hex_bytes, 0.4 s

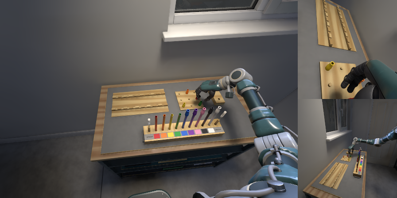R 310 611 480, -1 100 0, -87 -1 50, 23, tips 15 28 125, 24 66 126, 6 66 125, -10 40 66, -22 39 60. Base. Head -10 52. Camera 715, 0 79 61, 100 0 0

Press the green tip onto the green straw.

7737DB8A3800800800C31800800800800800800800800800800800800800800800800800800800800
